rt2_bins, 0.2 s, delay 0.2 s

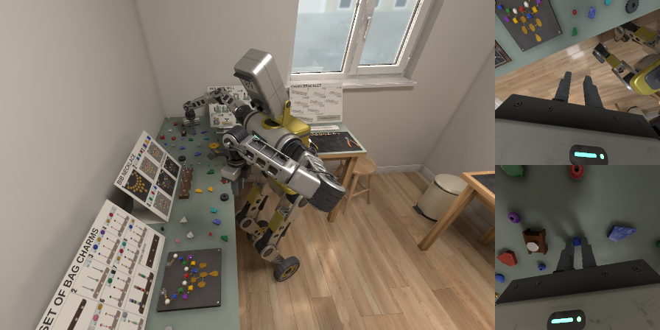R 195 -736 16, 0 0 -100, -99 17 0, 15. L 340 213 317, 0 -1 -100, -87 -49 1, 24. Base. Camera 598 713 877, -40 -67 -63, -86 52 -1

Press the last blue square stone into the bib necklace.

0 130 135 161 128 128 134 255 128 128 128 128 128 128 199 128 128 128
